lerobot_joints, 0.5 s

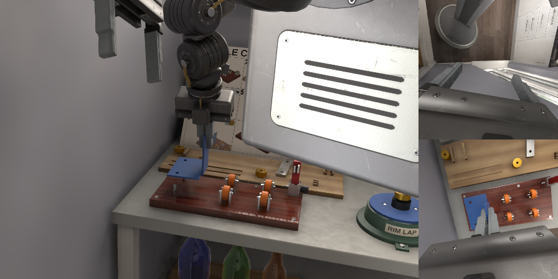R joints 89 24 -118 103 -79 -19 55, 503 -269 993, 14 -30 -94, -90 -44 1, 3. L joints 124 -13 -124 93 -69 59 -162, 393 48 1222, -42 34 -84, -19 88 44, 110. Torso joints 911. Camera -72 497 1358, 56 -75 -35, -79 -61 5
{"right_j1.pos": 88.8, "right_j2.pos": 23.6, "right_j3.pos": -118.1, "right_j4.pos": 103.1, "right_j5.pos": -78.6, "right_j6.pos": -18.6, "right_j7.pos": 55.4, "right_grip.pos": 3, "left_j1.pos": 123.6, "left_j2.pos": -13.0, "left_j3.pos": -124.3, "left_j4.pos": 92.7, "left_j5.pos": -68.7, "left_j6.pos": 59.4, "left_j7.pos": -162.2, "left_grip.pos": 100, "t1.pos": 910.9}

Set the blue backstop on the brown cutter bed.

{"right_j1.pos": 89.0, "right_j2.pos": 20.6, "right_j3.pos": -122.1, "right_j4.pos": 101.1, "right_j5.pos": -74.9, "right_j6.pos": -17.6, "right_j7.pos": 58.1, "right_grip.pos": 0, "left_j1.pos": 123.6, "left_j2.pos": -12.9, "left_j3.pos": -124.2, "left_j4.pos": 92.9, "left_j5.pos": -68.7, "left_j6.pos": 59.2, "left_j7.pos": -162.1, "left_grip.pos": 100, "t1.pos": 911.1}
